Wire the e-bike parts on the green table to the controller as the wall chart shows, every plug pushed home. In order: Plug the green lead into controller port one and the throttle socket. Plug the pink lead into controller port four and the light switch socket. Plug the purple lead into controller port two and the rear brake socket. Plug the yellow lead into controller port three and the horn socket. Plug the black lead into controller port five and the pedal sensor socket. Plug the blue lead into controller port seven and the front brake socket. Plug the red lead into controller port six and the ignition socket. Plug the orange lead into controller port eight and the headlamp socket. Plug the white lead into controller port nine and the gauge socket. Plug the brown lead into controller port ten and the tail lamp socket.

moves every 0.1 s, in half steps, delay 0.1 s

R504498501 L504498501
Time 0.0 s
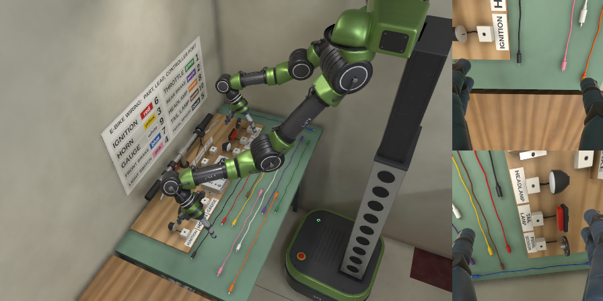C546 R498804584500600500413500550126t500425646i512574647m488574647e565722583 L453804443500600500587500450126t500575645i512426647m488426647e522733468

hold
hold
hold
L502496500
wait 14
B500503501
B501512503
B501524505
B501535508
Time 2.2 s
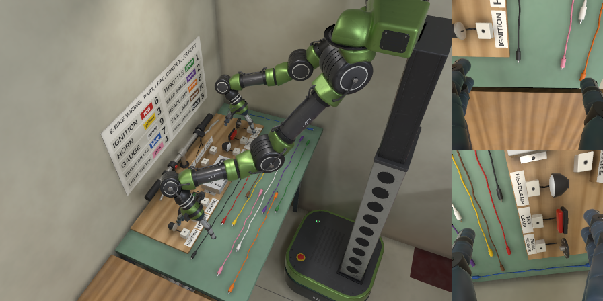C546 R497804581500600500413500549126t500425646i512574647m488574647e564722581 L452803441500600500587500450126t500575645i512426647m488426647e521733466

B502543510
B502549512
B502553512
B502553512
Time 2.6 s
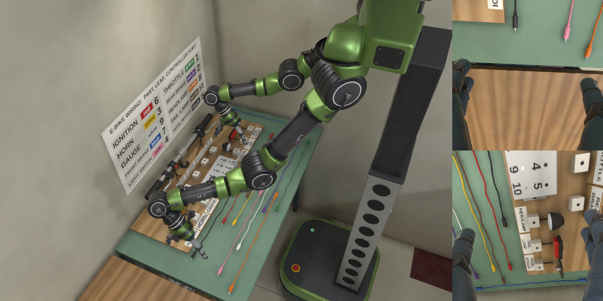C546 R484804560500600500412500547126t500425646i512574647m488574647e553722564 L444804418500600500588500453126t500575645i512426647m488426647e513732449

B502549511
B502543511
B502535509
B501525506
